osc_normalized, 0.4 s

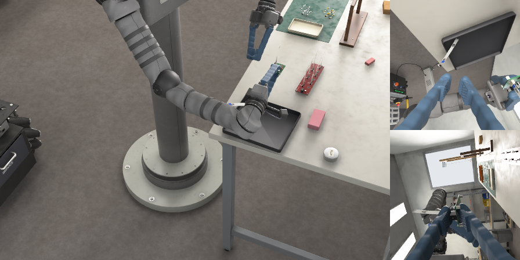R 560 -12 987, -26 96 10, -2 10 -100, 11. L 441 27 963, 23 -66 -71, 91 -10 39, 14. Camera 1344 -1219 2217, -48 49 -73, 74 67 -4

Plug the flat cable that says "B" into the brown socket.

[0.000, 0.000, 0.000, 0.000, 0.000, 0.000, 1.00, -0.080, -0.180, -0.215, -0.220, -0.264, -0.251, 0.77]
